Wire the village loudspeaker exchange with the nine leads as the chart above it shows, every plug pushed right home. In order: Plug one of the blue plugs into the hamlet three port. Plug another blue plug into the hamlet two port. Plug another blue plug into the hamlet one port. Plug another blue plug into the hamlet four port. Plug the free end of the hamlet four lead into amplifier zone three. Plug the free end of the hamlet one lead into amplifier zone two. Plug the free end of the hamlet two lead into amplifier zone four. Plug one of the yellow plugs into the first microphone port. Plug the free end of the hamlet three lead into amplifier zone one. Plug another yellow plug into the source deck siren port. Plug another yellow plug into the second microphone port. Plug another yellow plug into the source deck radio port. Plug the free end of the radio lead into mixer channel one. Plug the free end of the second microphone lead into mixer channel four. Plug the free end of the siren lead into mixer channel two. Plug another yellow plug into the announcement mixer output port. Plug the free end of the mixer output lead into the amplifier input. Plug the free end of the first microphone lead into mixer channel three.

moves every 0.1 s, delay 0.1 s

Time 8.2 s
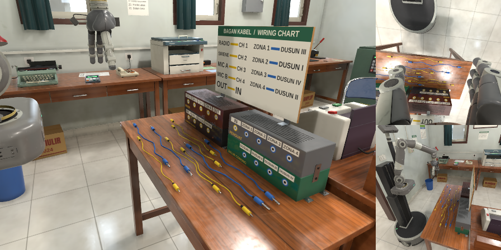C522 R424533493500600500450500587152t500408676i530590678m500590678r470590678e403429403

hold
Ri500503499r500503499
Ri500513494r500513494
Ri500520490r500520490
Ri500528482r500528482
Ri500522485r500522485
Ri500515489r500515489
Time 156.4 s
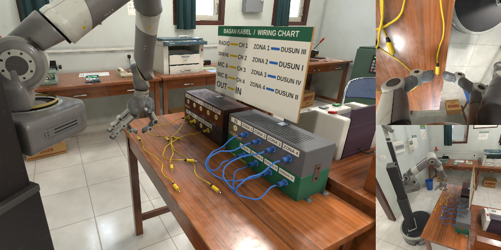C522 R448614508488599509411493455016t500479658i530624657m500519660r470624657e470467444

R500517499
R499512499
R500509500
R501505501
R500502500
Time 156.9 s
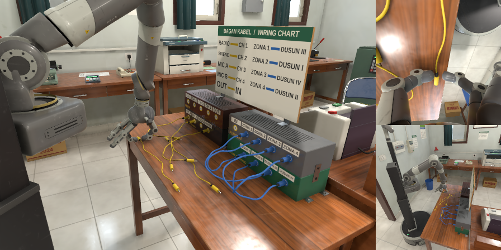C522 R448623507487599509411492454016t500479658i530624657m500519660r470624657e472473448

hold
hold
R501501501t500504501m500495500
hold
R501501501m500495500
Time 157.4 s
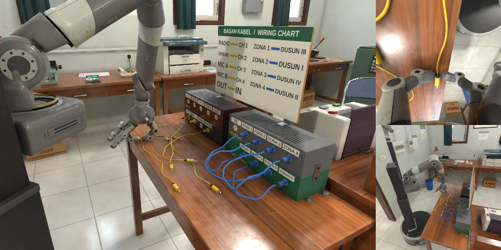C522 R448623508487599509411492454010t500482658i530624657m500516660r470624657e472473448

Rt500503500m500495500
R499501500t500503500m500495500
Rt500503500m500495500
Rt500504500m500495500
Rt500500499m500497498r500500501
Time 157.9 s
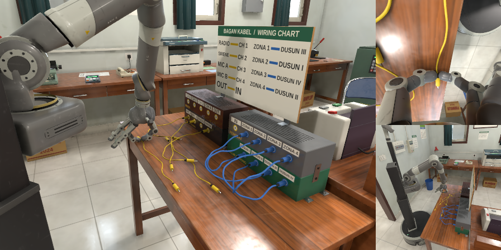C522 R449623508487599509411492454002t500485658i530624657m500510661r470624657e472473448

Rt500503497i500495505m500492494r500496504
R499500499500500500500t500507495i500493506m500487491r500493506
R499496500i500493506r500493506
R500491501t500506498i500492506m500491496r500492506
R500488501t500503499i500492506m500495498r500492506
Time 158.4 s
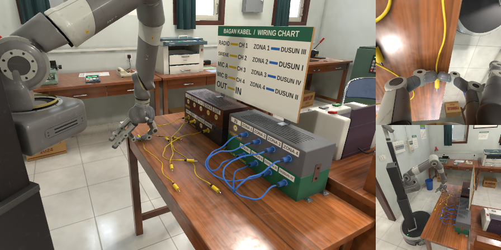C522 R448622508487599509411493454000t500486657i530617663m500508659r470617663e472472448

R500485503500502500500t500503499i500492506r500492506
R501470509500505500500i500492505m500494497r500492505e497485487
R502453516499508500500i500492505r500492505e493478482
R503446521499510500500t500504498i500493504r500492505
R502447525499510501500t500505498i500493504m500492496r500492505
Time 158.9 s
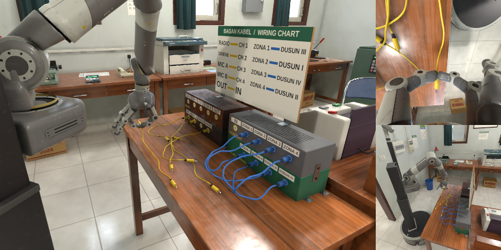C522 R449602514489599510407493465000t500486657i530605671m500508659r470605671e468462441

R501448527499511501500t500506497i500494503m500491495r500493504
R502448527498512500500t500507497i500495502m500489494r500496502
R501448526498511500500t500508496i500496502m500488493r500498501
R500448526499511501500i500496502m500486492r500498501
R500447526499512501500t500509495i500496502
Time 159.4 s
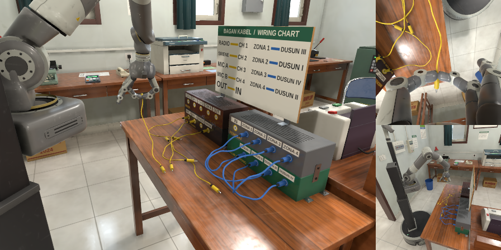C522 R450576527490599510402492483000t500487658i530598675m500508660r470599675e460454439

R500447526499512500500
R499448526499511500500
R499448525499511501500
R500447523499511501500e488496507
R499446523499511500500e488497509
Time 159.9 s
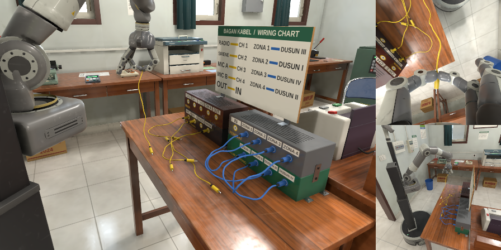C522 R450544542491599510401491508000t500487658i530595676m500508660r470598675e450447441

R498446522499512500500
R500451518499514501500
R511477504499516501500
R521506490498518501500
R525531481498517501500
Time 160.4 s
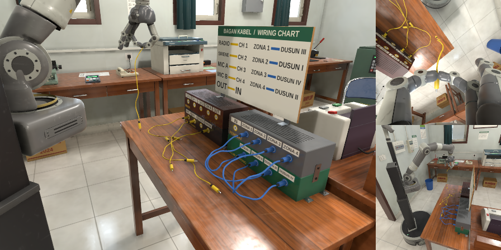C522 R454527547493599510407490535000t500487658i530595676m500508660r470598675e445445443

R523545480499514500500
R523550481500512500500
R523550482500511501500
R525550482500511501500e518510496
R525550483500511501500e519512498
